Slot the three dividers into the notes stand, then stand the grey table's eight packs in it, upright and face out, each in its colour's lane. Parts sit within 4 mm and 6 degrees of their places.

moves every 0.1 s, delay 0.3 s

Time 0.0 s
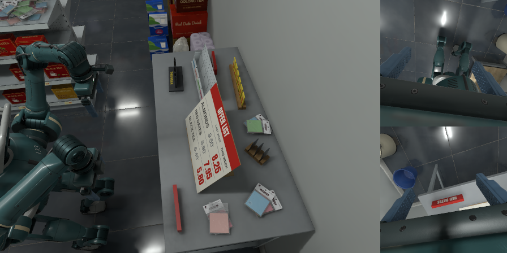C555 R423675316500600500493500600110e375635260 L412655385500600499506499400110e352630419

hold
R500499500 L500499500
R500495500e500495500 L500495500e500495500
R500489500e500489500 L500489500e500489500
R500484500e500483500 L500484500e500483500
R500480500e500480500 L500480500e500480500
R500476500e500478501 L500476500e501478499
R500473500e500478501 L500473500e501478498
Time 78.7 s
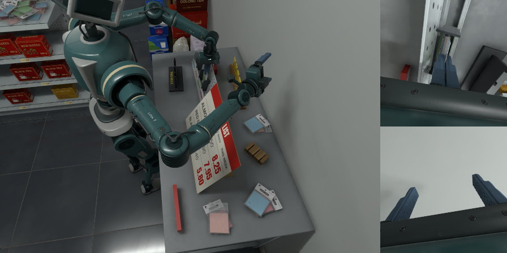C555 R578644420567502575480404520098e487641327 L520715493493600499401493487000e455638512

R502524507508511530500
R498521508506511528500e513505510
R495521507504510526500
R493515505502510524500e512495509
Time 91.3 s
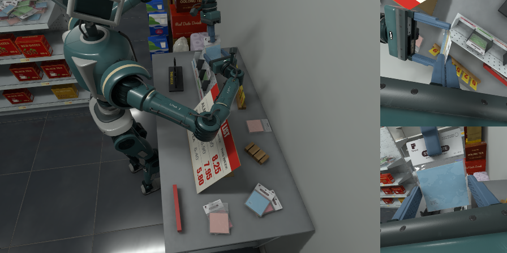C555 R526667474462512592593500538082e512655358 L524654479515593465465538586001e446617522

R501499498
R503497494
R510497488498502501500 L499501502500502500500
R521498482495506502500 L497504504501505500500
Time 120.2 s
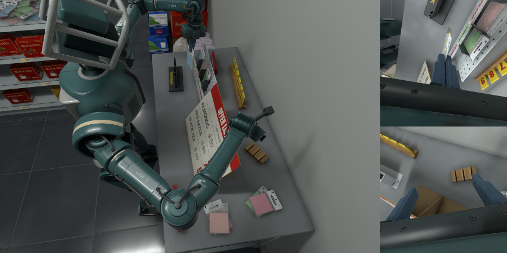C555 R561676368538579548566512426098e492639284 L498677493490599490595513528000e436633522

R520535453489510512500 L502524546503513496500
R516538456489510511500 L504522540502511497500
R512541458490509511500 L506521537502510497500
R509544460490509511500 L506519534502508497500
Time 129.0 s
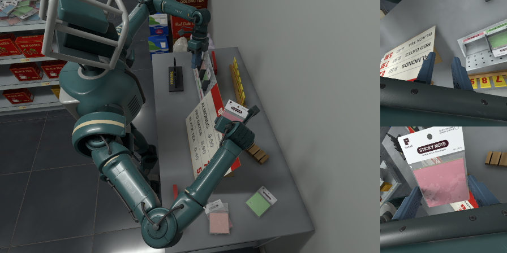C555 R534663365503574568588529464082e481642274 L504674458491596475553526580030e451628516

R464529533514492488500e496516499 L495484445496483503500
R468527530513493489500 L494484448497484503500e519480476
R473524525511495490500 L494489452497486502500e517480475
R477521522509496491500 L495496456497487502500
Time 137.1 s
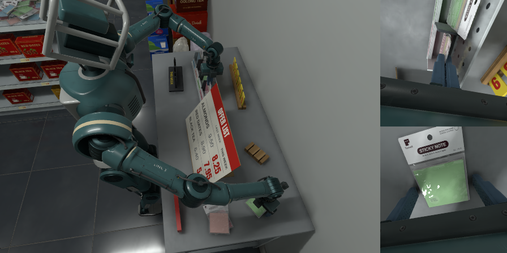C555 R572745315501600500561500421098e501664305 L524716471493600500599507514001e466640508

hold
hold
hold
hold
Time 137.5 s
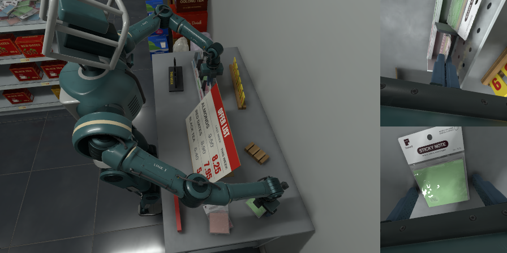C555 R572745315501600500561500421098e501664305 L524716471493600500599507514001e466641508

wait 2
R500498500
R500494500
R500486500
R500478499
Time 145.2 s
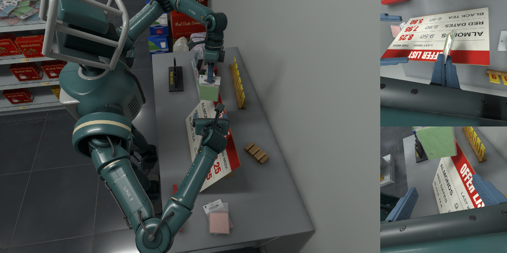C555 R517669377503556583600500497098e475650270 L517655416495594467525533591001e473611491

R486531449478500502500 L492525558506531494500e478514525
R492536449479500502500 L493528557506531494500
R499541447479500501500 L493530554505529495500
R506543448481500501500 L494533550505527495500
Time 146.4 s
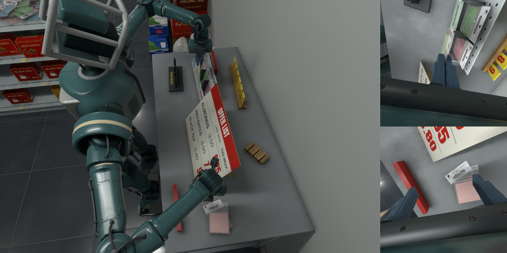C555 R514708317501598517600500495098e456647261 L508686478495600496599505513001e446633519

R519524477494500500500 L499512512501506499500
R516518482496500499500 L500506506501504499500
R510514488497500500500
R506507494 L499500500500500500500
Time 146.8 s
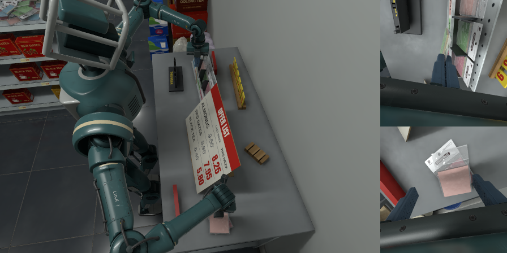C555 R523722304500600506600501495098e462650263 L507698489499600500600501492001e441636522

R502502497
hold
hold
hold
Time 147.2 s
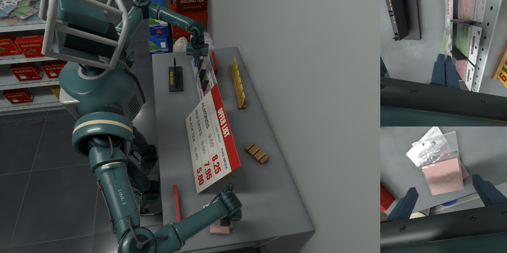C555 R529729297499600500600501495098e465652265 L507700491500600501599500488001e440637522

R500503500 L503501500
R499507499 L506502501
R499514497500499499500 L510504503
R499518496 L513506504
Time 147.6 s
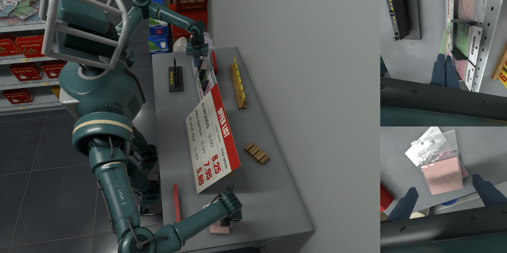C555 R529729297500600500600500495098e465652265 L507700491500600501599500488001e440637522

R498519497 L515508504499499500500
R498517498 L515509504499498500500
R499515499 L513510504500494500500
R500513499 L510511503501489500500
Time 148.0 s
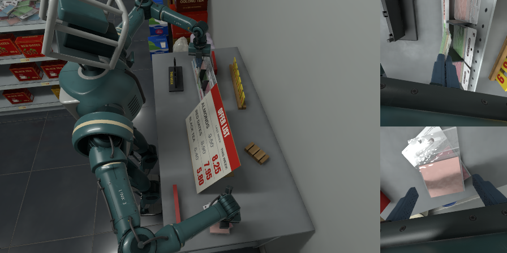C555 R529733296500600500600500495098e465653265 L510701492500600501599500488001e443637521

R500510499 L507513501500485500500
R500506500 L505514500500485501500
R500503501 L504514500500489503500
L503514500500494504500
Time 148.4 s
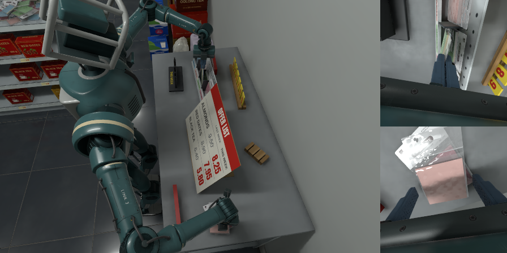C555 R528741295500600500600500496098e466655266 L516706494499600501600501497001e447638519

L503512500500497504500
L501510500500499503500
L500506500
L500504500
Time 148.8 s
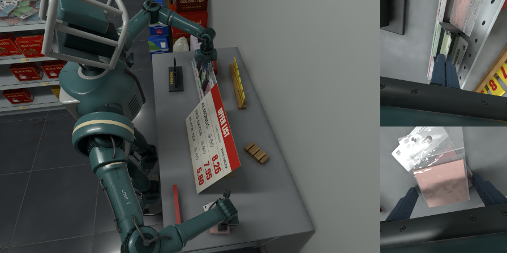C555 R528743295500600500600500495098e466656266 L518712494496600500599504513001e451640517

hold
hold
R500500500499500500470
hold
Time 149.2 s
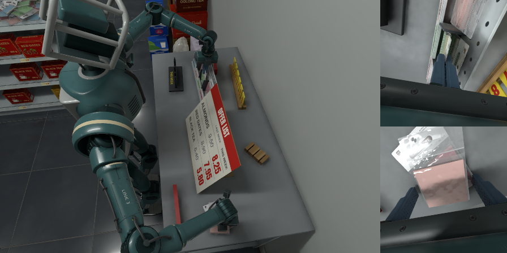C555 R528743295500600500600500496098e466656266 L518715494493600500599507514001e453641516

hold
hold
hold
hold
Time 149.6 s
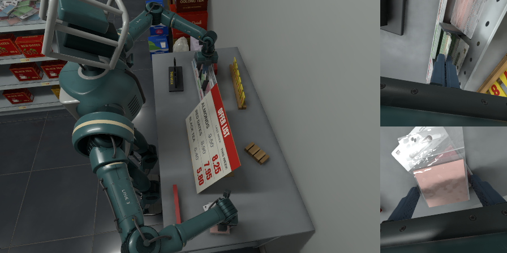C555 R528743295501600499600499496089e467656266 L518715494493600500599507514001e454641516

hold
R500498500
R500494500
R500486500
R500478500
R501472499
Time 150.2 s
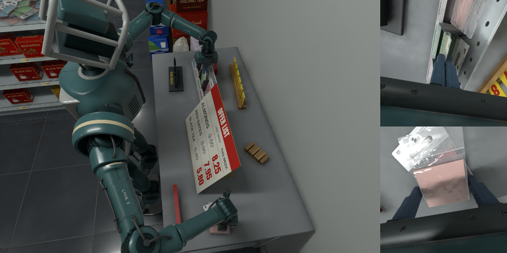C555 R528742295500600499600500496082e467656266 L518715494493600500599507514001e454641516

R500470499
R500475500
R500482500
R500491500
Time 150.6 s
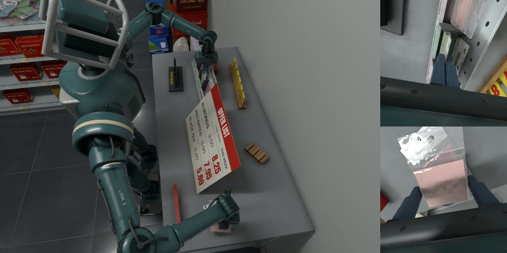C555 R528733295501600499600499495082e464653265 L518715494493600500599507514001e454641516

hold
hold
hold
L500500500499500500513
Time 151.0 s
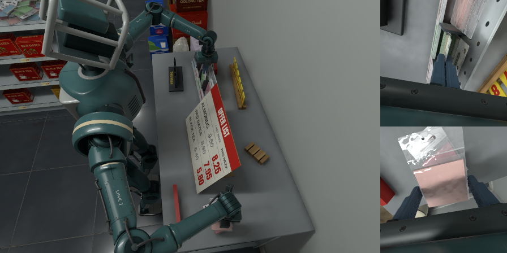C555 R528726295500600499600499495082e463651264 L518715494493600500599507514001e454641516

hold
L499500500500500500500
hold
R498498501501499500500 L500498500
R495493503502499500500 L501494500
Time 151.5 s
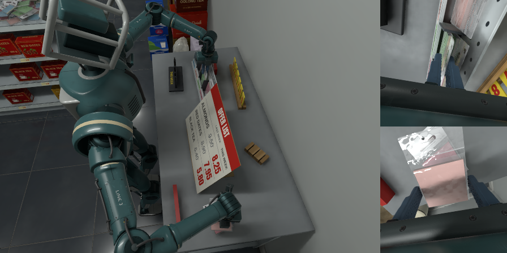C555 R528726295500600499600499495082e463651264 L518715494493600499599507514013e453641516

R487484506504499501500 L501487498500499500500
R478473511507498502500 L499480495499497500500
R471465516510496502500 L497473488499492501500
R469459522513496502500 L494470478498486502500
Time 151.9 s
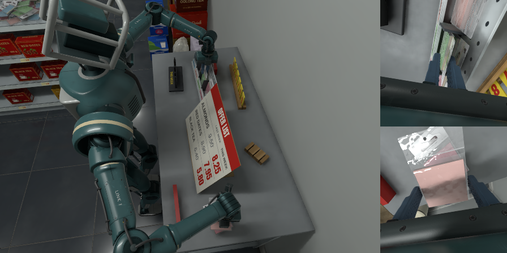C555 R527725296501600501600499496082e462650263 L518714493493600500599507514014e453641516

R468458528515495503500 L491469467497481502517e500488499
R469458536517494504500 L487470459495476502500e499486499
R473460543518494504500 L486470455495473503500
R479465549518494504500 L485470453495471503500
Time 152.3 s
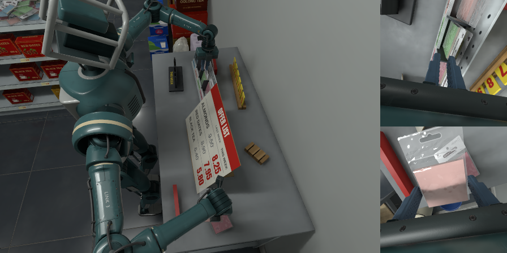C555 R516712302498599514600502501082e452645260 L517704488492600497597508525014e453638517

R485471553518494504500 L486470453495471503500
R489477557519494504500 L486471453494471503500
R493482561519494504500 L487472453494471503500
R496486564519494504500e533507508 L487473453495471503500
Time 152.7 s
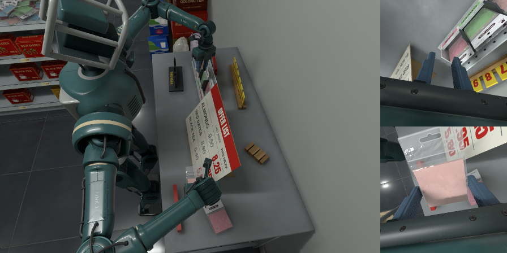C555 R506697316493594534600505509082e447643258 L512693473492599489584513553031e453633516

R499490564519494504500 L488474452495471503500
R500494562518494503500 L488476452494471503500
R500499561518494503500 L488477451494471503500e509479488
R500500562519495503500 L488477451495471503500e511477485
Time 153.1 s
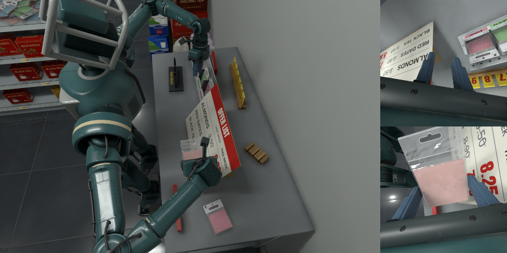C555 R502688344482579558598507520082e457645261 L506679451496597478550521584031e454628514

R500502560518495503500 L487478451495471503500e512476482
R499504555517495503500 L487478452494471503500e512475479
R497504548515496503500 L488482455494473503500
R496504540513497502500 L490489459495476503500
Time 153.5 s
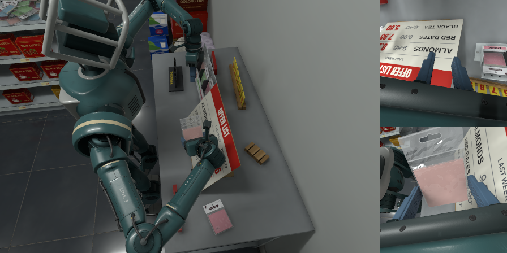C555 R502686370473561574595505531082e472651268 L501669430503595470511529595031e459620509

R496503530510497501500 L493499466497481502500
R498502519506498501500 L497510475498488501500
R499501510503499501500 L500518483498494501500
R500501504501500500500 L503521489
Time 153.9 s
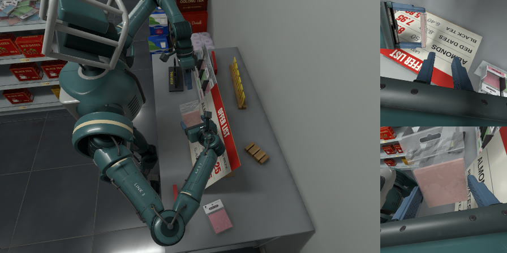C555 R500688390465543584593501538082e483661278 L496662411512593466474536590031e464609500

L503520492
L503517494
L502513495
L502509497
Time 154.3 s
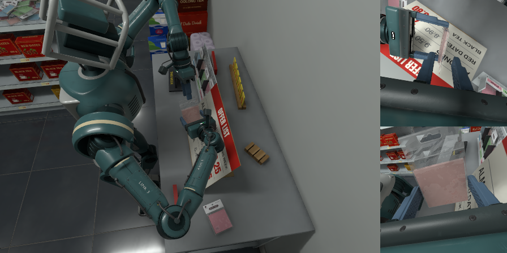C555 R500688396463537585592500540082e486665282 L496668403515593466463537585031e469608493

L501505498500500500469
hold
L500500500
hold
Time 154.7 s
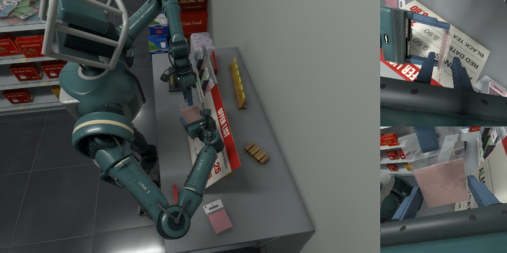C555 R500688396464537585592500540082e486665282 L497674401514593466464537585031e472610491

hold
hold
hold
hold
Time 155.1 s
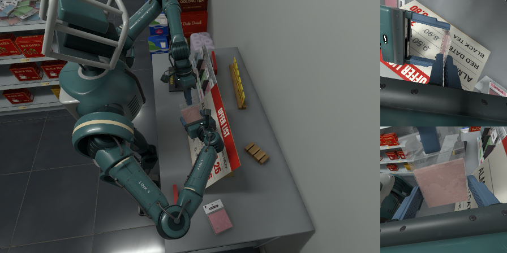C555 R500688396464537585592500540082e486665282 L497674401514593465463537585005e472610491

R500500499500500500516
hold
hold
L500500500
R501499498
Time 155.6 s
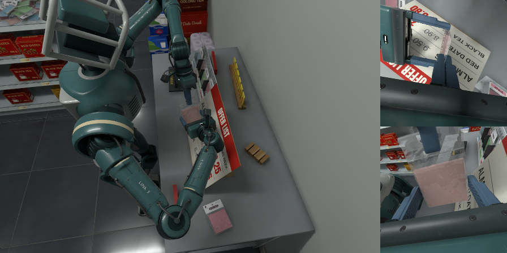C555 R500688396464538585592500539088e486664282 L497674401514593465463538585000e472610491

R502498494
R505496485499500500500e495491492 L500500503501501499500
R507495475497500499500 L500499509501505499500
R509496463494500497500 L501497519502510499500
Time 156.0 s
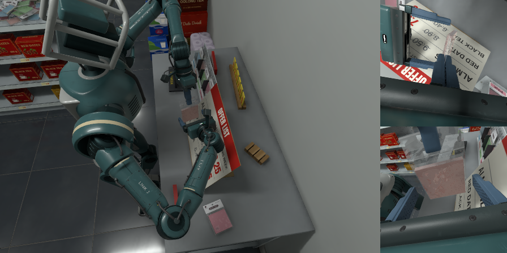C555 R500688395464538585592499540098e485664282 L497674401514593465463537585000e472610491

R508498451491500496500 L501497531503517498500e484510525
R506502442488500495500 L502498543504523497500
R503506437486500494500 L502499552505528496500
R501510437485500494500 L503502559506531496500
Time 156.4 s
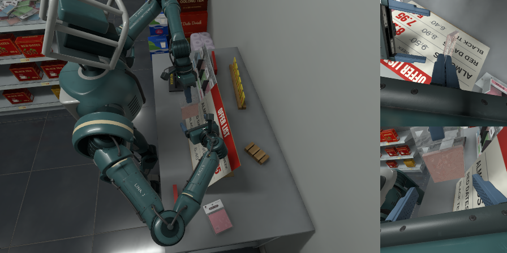C555 R502687388464540584592500539098e481660276 L497674403514593466468537587000e470611494

R499513439486500494500 L504506562506533496500
R499517440486500494500 L503510561506533496500e471519525
R500521439486500494500 L503513559506531496500e473516520
R502525439486500495500 L503515557506530496500e476515516
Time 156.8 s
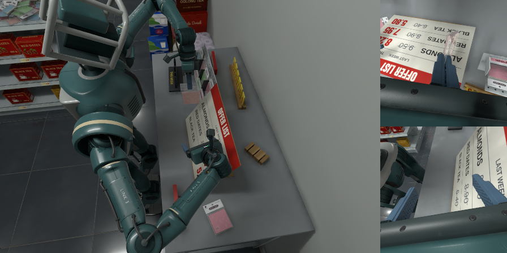C555 R504688363468557576592499539098e468652266 L498673422507595468501532595000e460619508

R505529439485500495500 L504517556506530496500
R510531443485499494500 L504518556506530496500
R515533449486499494500 L504520556506529496500
R520535455486500494500 L505521557506530496500
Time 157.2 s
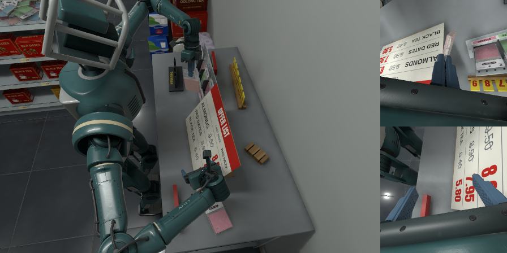C555 R504695338474573563592499538098e455647260 L499678447499597474545523586000e448627517

R526538460486501495500 L505522560506531495500
R531538465487500495500 L505521560506531495500e482508506
R534536473489500495500 L505519556506530496500e484505505
R533531481490500495500 L505516550506528496500
